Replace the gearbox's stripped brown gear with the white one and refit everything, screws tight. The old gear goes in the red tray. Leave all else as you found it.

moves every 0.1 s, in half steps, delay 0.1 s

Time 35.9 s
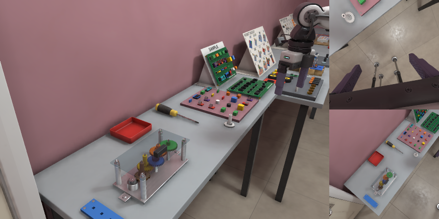C526 R603575444500600500584500555110e691528418

hold
B504500500
B513499501
B527497502
B541495504
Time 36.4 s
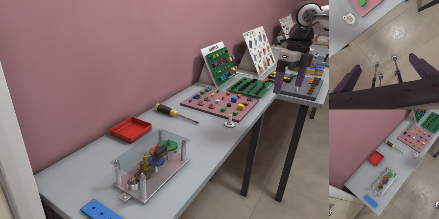C526 R602575446499600501584500555110e690528420

B553495504
B562494505
B566494505
B568493506
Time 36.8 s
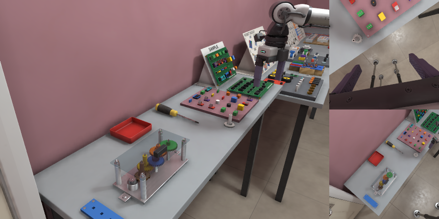C526 R590575464500600501583500556110e679528437

B566494505
B561494505
B553495504
B542496504
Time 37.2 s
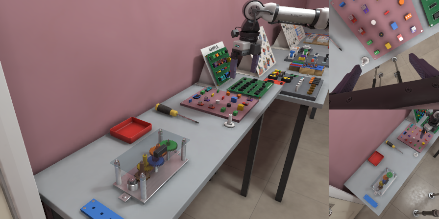C526 R575575486500600500582500557110e665528461

B529497503
B514498501
hold
hold
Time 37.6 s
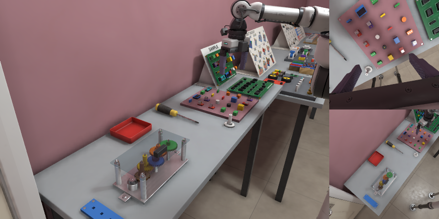C526 R569575495500600500582500557110e657528472

hold
hold
hold
hold
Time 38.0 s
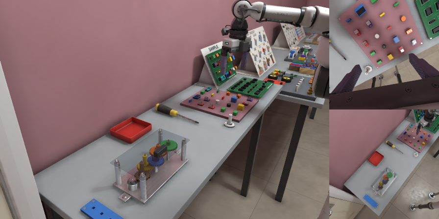C526 R570575495500600500582500557110e658528472

R478504495500498500460
R451510494500496500460
R419518490500492500460
R400522486500488500500
R386524483500484500461
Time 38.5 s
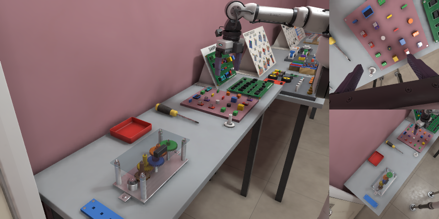C526 R561577494500600500580500559094e651528476

R382524482500482500500
R382524482500480500500
R382524482500480500500
R383524484500480500500
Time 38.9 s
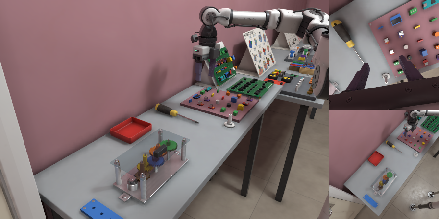C526 R538581490500600500573500569062e629529484

R383524484500482502500
R384524484500484502500
R393524484500488502500
R419526490502492500500
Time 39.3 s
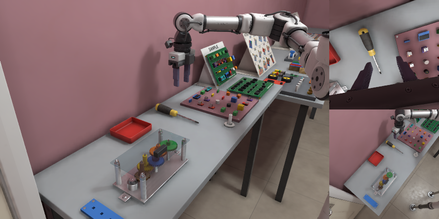C526 R518586487500600499564500577055e606532487

R449526494
R477516498
R494506500500500502500
R500500500
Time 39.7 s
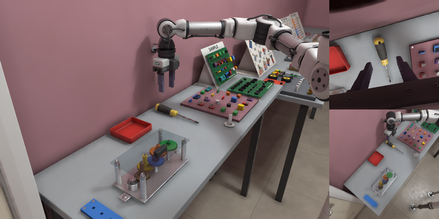C526 R503591485501600500560499580055e593535486

hold
hold
R494520501503500505500
R488542503507500511500
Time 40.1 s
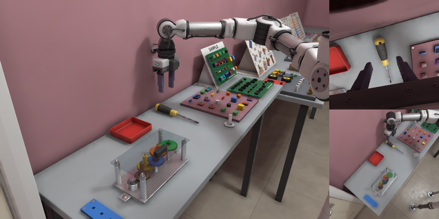C526 R503591485500600500560500580055e594535486

R483568504512500515500
R479580505515498519500
R484578504513498517500
R492566502507500511500
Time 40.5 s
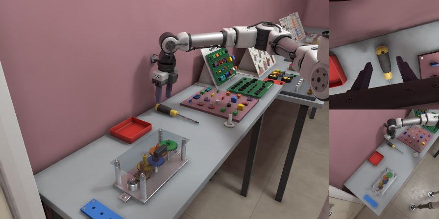C526 R499605486489599509560500580055e596540487

R498552500
R498540499
R500524500
R500510500
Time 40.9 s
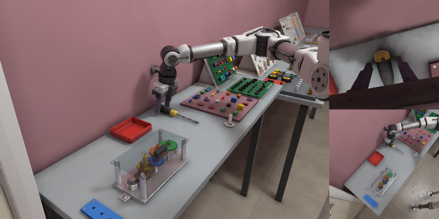C526 R498615486486599510560500580055e597546488

hold
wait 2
R500498500500500500460
R500498500500500500460
R500500500500500500460
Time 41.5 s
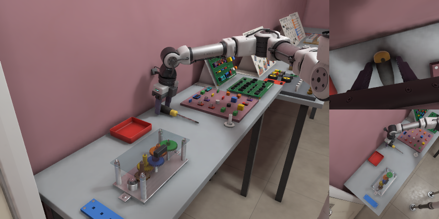C526 R498615486486599510560500580055e597547488

hold
hold
R500500500500500500460
R500500500500500500467
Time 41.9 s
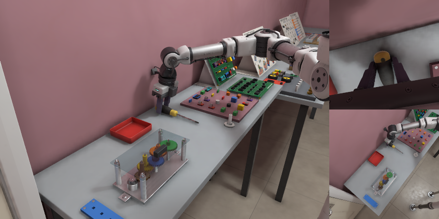C526 R498615486486599510560500580033e597547488

hold
R508492498500504500500
R518478498500514500500
R531472498500540500500
R539482498500574500500
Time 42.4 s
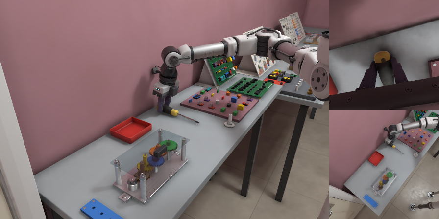C526 R500614486487598511563500578033e598545488

R543494497500600500500
R542500495500610498500
R542500495500612498500
R542500495501610498500
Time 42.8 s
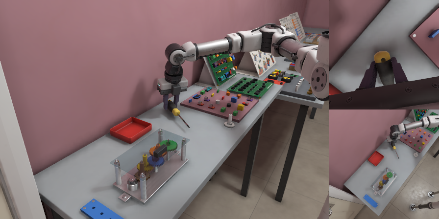C526 R508611485495598516596500528033e601542488

R540508496502592500500
R536520495500558500500
R526524496500528500500e513520503
R514514497e509514502
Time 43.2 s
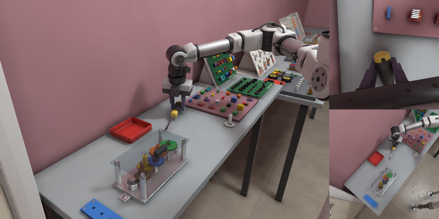C526 R516613484506598517594500467033e602541488

hold
R500500500498500500500
hold
hold
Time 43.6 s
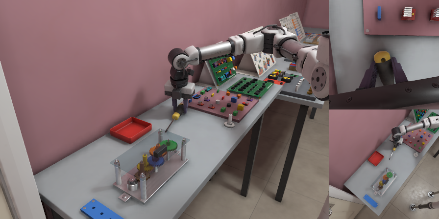C526 R518615484507598516593500463033e603543488

R500500500500500500522
hold
hold
hold
